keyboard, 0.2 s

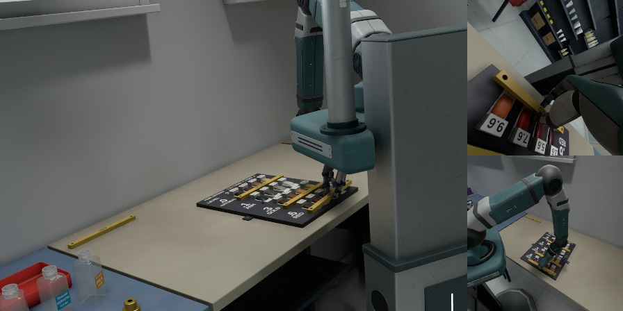R 223 547 1495, -24 95 -19, 62 0 -79, 5, tips 16 32 124, 16 59 125, 7 44 64. Base. Camera 582, -3 26 96, 99 11 0

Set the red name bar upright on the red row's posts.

> f1 i1 x5
